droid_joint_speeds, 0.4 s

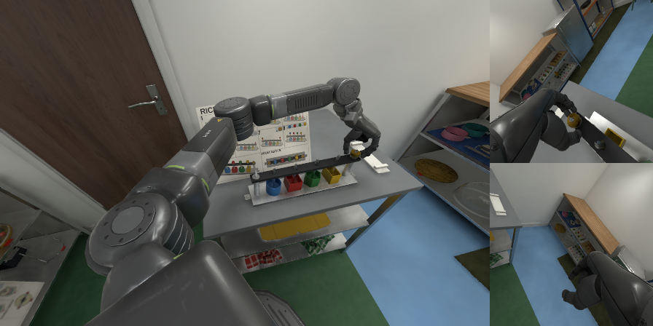R joints 140 71 -104 103 -89 82 -148, 474 -371 323, 0 0 -100, 100 0 0, 12, tips 14 28 125, 15 66 126, 6 43 74, -10 41 66, -22 39 60. L joints 94 36 -82 67 101 -62 -26, 634 164 128, 0 1 -100, -58 82 1, 33, tips 14 -22 124, 24 -71 126, 6 -70 126, -10 -41 61, -22 -39 56. Torso joints 229. Base. Head 50 41. Camera 98 64 520, 42 58 -70, 76 -64 -8

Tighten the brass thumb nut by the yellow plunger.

[0.00, 0.00, 0.00, -0.01, 0.00, 0.00, 0.00, 0.88, 0.000, 0.000, 0.000, 0.000, 0.000, 0.000, 0.000, 0.000, 0.000, 0.000, 0.000, 0.000, 0.000, 0.000, 0.000, 0.22, 0.06, -0.37, 0.60, -1.21, 0.01, 2.53, 0.63, 0.000, 0.000, 0.000, 0.000, 0.004, -0.001, 0.000, 0.000, 0.000, 0.000, 0.000, 0.005, -0.001, 0.000, 0.005, 0.000, 0.000, 0.000, 0.000, 0.00, 0.00]
